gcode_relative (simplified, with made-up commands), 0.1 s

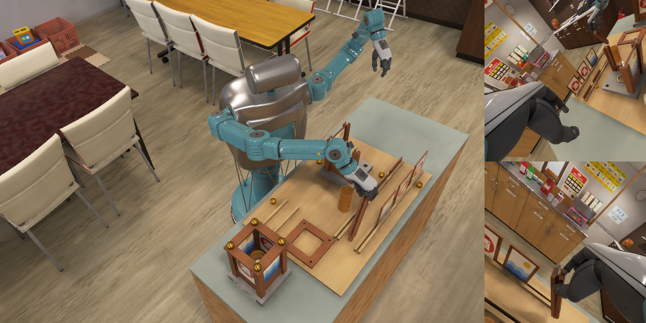R 691 79 1028, 5 12 -99, 93 37 9, 8, tips 15 31 124, 17 63 125, 7 45 62. L 240 471 1155, 0 0 -100, -100 0 0, 20, tips 15 -22 124, 15 -72 126, 6 -43 74. Base. Camera 1280 -565 2101, -65 22 -73, 42 90 -10

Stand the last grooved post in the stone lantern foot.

T1 G91 G1 X-12.8 Y17.4 Z4.0 A2.6 B1.2 C0.0 S0.0
T2 G91 G1 X0.0 Y0.0 Z0.0 A0.0 B0.0 C0.0 S20.5
